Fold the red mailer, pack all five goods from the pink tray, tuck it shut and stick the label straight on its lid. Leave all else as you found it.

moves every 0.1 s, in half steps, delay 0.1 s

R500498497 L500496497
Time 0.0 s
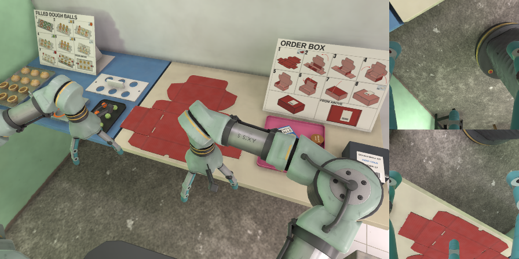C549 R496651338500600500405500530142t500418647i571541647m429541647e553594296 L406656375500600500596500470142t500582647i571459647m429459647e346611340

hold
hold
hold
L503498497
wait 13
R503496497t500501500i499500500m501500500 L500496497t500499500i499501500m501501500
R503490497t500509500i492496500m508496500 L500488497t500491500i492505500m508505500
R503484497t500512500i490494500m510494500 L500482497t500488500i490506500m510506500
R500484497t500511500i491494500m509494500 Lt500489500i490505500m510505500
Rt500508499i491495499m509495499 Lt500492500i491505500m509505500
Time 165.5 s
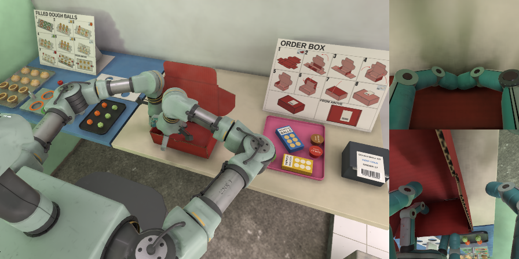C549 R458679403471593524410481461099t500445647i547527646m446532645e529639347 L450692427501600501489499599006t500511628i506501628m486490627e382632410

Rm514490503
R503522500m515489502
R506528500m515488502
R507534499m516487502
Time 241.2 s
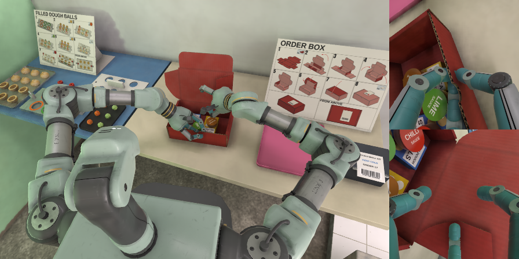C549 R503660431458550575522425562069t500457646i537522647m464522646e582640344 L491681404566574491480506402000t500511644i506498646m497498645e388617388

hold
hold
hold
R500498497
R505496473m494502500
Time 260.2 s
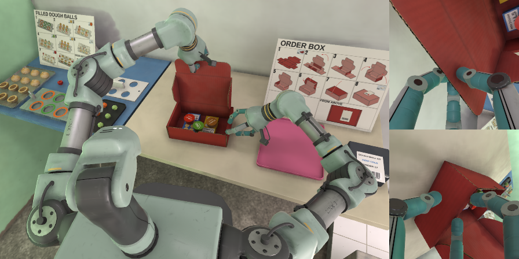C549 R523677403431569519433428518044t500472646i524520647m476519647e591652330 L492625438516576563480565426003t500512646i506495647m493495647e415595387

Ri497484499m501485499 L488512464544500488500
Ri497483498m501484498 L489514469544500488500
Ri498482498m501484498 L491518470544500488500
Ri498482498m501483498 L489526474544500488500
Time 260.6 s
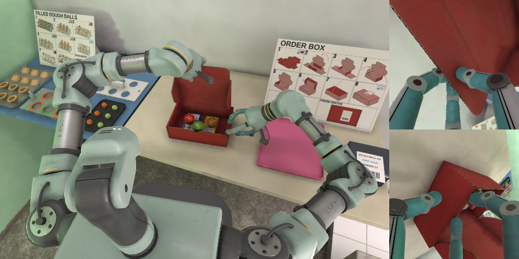C549 R523676403430569519433428518042t500472646i524518647m476518647e591652330 L491626433521559578485581443004t500512646i506494647m494493647e408598387

Ri498481498m501483498 L492534480543500490500
Rm501483498 L496542493538500491500
Ri499481497m502483498 L500550508530500494500
Rm502483497 L505554526524500493500
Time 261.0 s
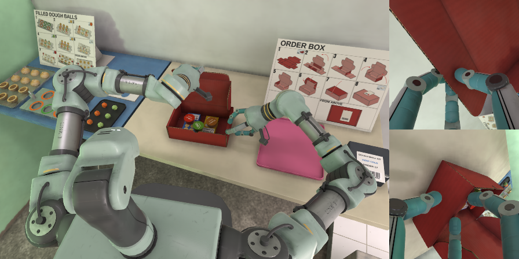C549 R522676403430569519433428517041t500472646i523516647m475516647e591652330 L490629430524536590491593466003t500509645i506492647m494492647e407605389

Ri499481497m502483497 L508554537523500495500i492509495m507508495
L506554535526500495500t500498499
Ri499481496m501483497 L505556531527500493500t500497499i491510494m509509494
L505556528531500492500t500496498i490510493m510509493
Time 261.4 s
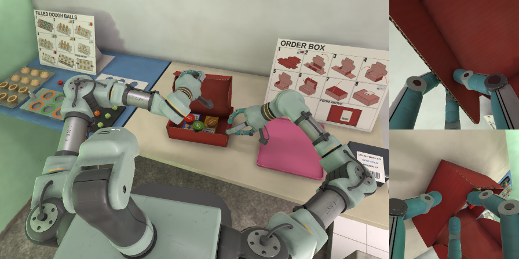C549 R522676403430569519433428517040t500472646i524515647m476515647e591652330 L491637435526520595495598480002t500508645i506493647m494493647e408617391

Ri499481496 L506554530531500492500t500495497i489510492
Ri499481496m501483497e494510503 L506554533533498494500t500493496i487511491m512510492e517566503
L508552534530498494500t500492496i486511491m513511491e518556502
L505542526521500496500t500491495i485512490m514512490
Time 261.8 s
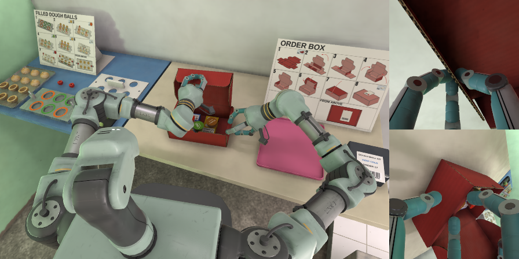C549 R522676404430569520433428517040t500472646i524514646m476514647e591652330 L492644439526500597501600500003t500510646i505492647m494492647e410628392

Ri499481497 Lt500489494i484514488m515513489
Ri499499500m500503501 L500518506t500488493i483515487m516514488
Ri500513503m499513502 L496508496494498503500t500487493i482516486m517515487
Ri501515503m499514502 L493492481480498505500t500487492i481517485m518516486
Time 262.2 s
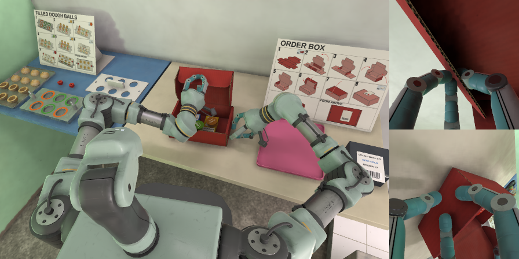C549 R522681404432572518431430519034t500472646i523502645m477505645e591654331 L493646442526491596503600509004t500510646i505491647m494491647e411630392

Ri501511502 L489474469464498509500t500486492i480517484m519516485
Ri502505501m498506501 L488458462452500513500t500485491i479518483m520517484e486426497
Ri501505501m499506501 L488452462446500516500t500485491m521517483e489408494
Ri501506501m498506502 L489450469446500516500t500484490i478517481m522517482
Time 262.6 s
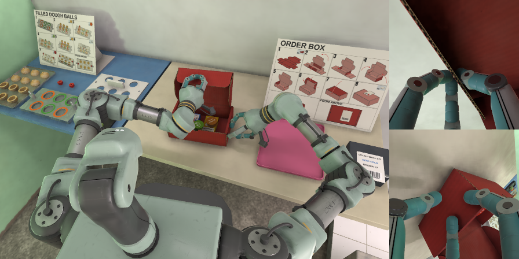C549 R523681403433572518431431519037t500472646i524510646m477510645e591653330 L492641437526510596498600490002t500509645i505493647m494493647e408620392

Rm498506502 L492458474450500515500i477517481
Rm498506501 L496470484464500509500t500483490i476517480m523516481
Ri501500500m498505501 L497484491480500505500i476517479m524516479
Ri500498500 Lt500482489i475517478m525517479
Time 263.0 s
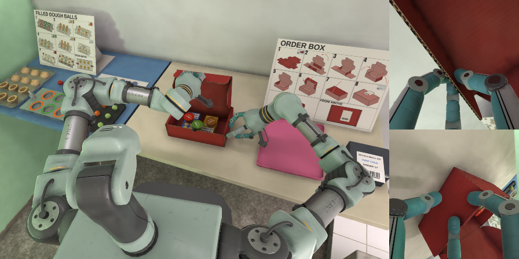C549 R523681403433572518431430519040t500472646i524516647m477514646e591653330 L490636433524536590491593465000t500508645i505495646m494495646e407609390

Rm497504501 L500496497t500481488i474517477m526517478
Li473518476m526517477
Rm497504502 Lt500480487i472518475m527518476
Lt500479487i472519474m528518475
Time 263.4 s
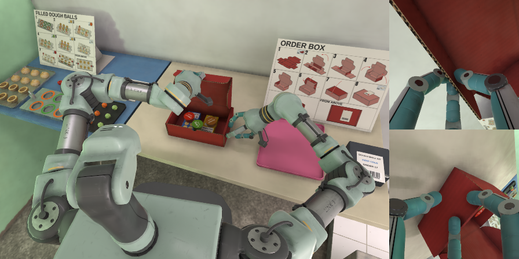C549 R523681403433572518431430519039t500472646i524514647m476514646e591653330 L490635433524537590490593464000t500508645i504495646m494495646e407609390

Rm497504502 Lt500479486i471519473m529519474
L500494500496500501500t500488493i482512487m518511487
L499488501489500503500t500499499i498501499m502501499
Rm496504501 L499480499482500504500t500501500i501499500m499499500
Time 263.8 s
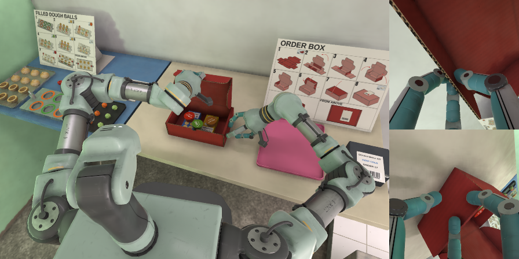C549 R523681403433572518431430519040t500472646i524514647m476515647e591653330 L490635434524540589489592462000t500509645i505495647m494494647e407608390

L497476491477500505500t500502500i502499500m498499500
Rm496503501 L495472483473498507500t500503499i503499499m497499499
Rm497502500 L492470474467500509500t500507500i508496499m493497499
L489470469463500511500t500518501i515493500m486493500
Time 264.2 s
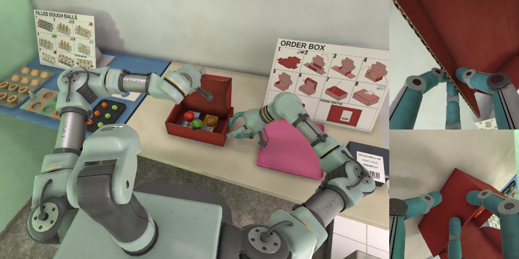C549 R523681403433572518431430519041t500472646i524514647m474516647e591653330 L490632432522552583487586450006t500512645i508493647m491493646e407601388

Rm499500500 L491468467460500511500t500524501i521489500m480490500
L492466474462500509500t500527501i525487501m476487501
Rm501499500 L497460491466500508500t500527500i525486500m475486500
L501456507469500508500t500527500i525486500m474486500
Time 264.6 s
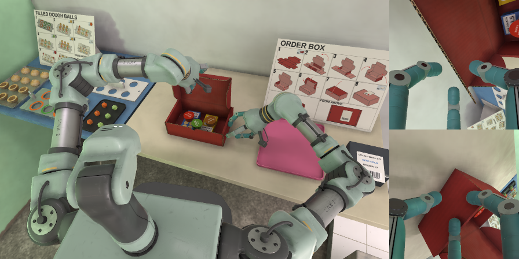C549 R523681403433572518431430519042t500472646i524514647m473516647e591653330 L489627427518572567481569431066t500544647i534480647m466480647e408592385

Rm502498500 L502456517469500508500t500524500i525486500m475486500
L504458521469500508500t500518500i519490500m481489500
L504464524470500506500t500509500m489494499
Rm501499499 L506472530472500508500i505498499
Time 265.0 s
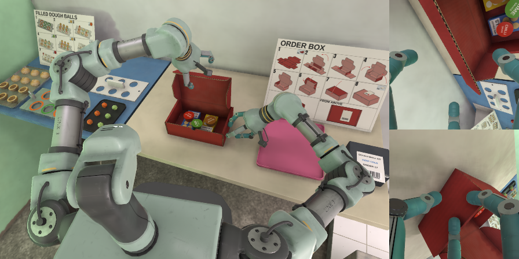C549 R523681403433572518431430519040t500472646i524514647m475514647e591653330 L490621430514583554478556420119t500568647i558466647m442466647e415588383

L508484537473500507500i502499499
L506494535477500505500
L502498523
hold
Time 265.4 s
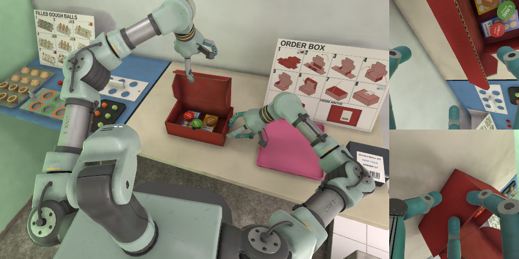C549 R523681403433572518431430519039t500472646i524514647m476514646e591653330 L491619436511591540476542412123t500570647i561465647m440465646e425588383

L497496500500500500500
hold
L497498497
R499488499500502500500
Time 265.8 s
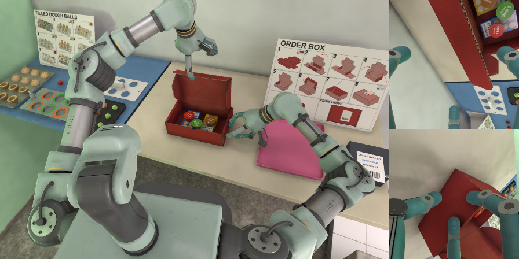C549 R523681403433572518431430519039t500472646i524514647m476514646e591653330 L491619436511591539476541412124t500570647i561465646m440465646e425588383

R497472497500510500500
R489458497500514500500
R479458501500514500500
R473472504
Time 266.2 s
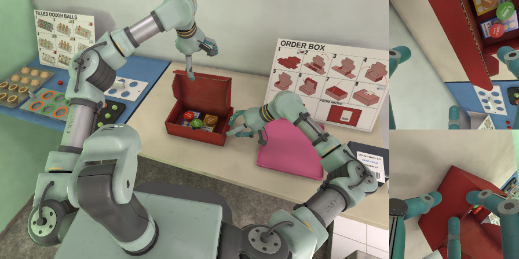C549 R522676403434572521432430523039t500472646i524514647m476514646e592650330 L492619436511591539476541412124t500570647i561465646m440465646e425588383

R476494504
R486510503
R494518500
R499518499
